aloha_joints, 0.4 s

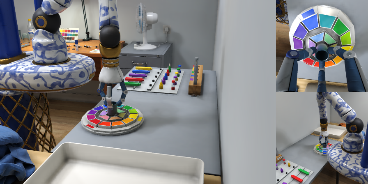R joints -7 38 -33 129 49 26 -47, 378 -135 850, -1 0 -100, 94 -34 -1, 33, tips 0 -25 146, 21 13 146, -21 12 146. Torso joints 575. Base. Camera 716 -1038 1253, -24 91 -35, 97 25 -1
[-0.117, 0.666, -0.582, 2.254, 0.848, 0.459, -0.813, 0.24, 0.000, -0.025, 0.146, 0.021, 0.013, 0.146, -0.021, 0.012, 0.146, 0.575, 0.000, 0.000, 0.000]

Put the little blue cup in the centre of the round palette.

[-0.052, 0.693, -0.517, 2.250, 0.901, 0.423, -0.874, 0.13, 0.000, -0.018, 0.144, 0.013, 0.007, 0.142, -0.012, 0.008, 0.143, 0.575, 0.000, 0.000, 0.000]
